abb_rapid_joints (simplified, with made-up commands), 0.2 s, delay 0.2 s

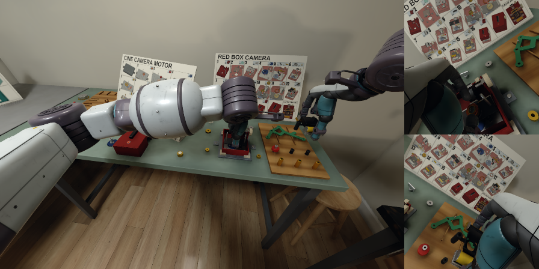R joints 134 66 -87 122 67 -76 58, 713 -272 137, 1 0 -100, 100 -1 1, 56, tips 22 6 154, 22 110 155, 9 55 79. L joints 114 28 -77 117 43 -96 80, 717 -45 46, 5 0 -100, -100 0 -5, 17, tips 24 -32 133, 25 -84 136, 9 -54 92. Torso joints 281. Base. Head 9 39. Camera 262 13 421, 77 12 -63, 15 -99 0
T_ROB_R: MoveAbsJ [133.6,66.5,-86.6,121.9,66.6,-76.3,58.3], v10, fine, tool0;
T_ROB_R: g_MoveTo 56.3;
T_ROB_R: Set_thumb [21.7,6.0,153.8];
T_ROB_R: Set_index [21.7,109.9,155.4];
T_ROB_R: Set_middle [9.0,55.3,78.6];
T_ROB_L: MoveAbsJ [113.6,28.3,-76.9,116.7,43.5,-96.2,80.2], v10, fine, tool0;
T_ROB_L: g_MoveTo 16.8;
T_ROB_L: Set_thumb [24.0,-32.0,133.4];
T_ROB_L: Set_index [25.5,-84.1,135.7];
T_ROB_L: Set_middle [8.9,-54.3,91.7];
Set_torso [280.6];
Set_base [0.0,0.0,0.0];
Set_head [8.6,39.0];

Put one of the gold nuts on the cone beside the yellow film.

T_ROB_R: g_MoveTo 41.1;
T_ROB_R: Set_thumb [22.1,21.0,153.8];
T_ROB_R: Set_index [22.6,95.3,155.6];
T_ROB_R: Set_middle [9.0,54.9,79.3];
T_ROB_L: MoveAbsJ [115.5,29.2,-74.4,118.2,46.6,-98.5,79.4], v150, fine, tool0;
T_ROB_L: g_MoveTo 20.7;
T_ROB_L: Set_thumb [24.0,-29.1,133.4];
T_ROB_L: Set_index [24.5,-87.1,135.7];
T_ROB_L: Set_middle [8.9,-54.3,92.2];
Set_base [0.1,0.0,0.0];
Set_head [8.5,39.0];
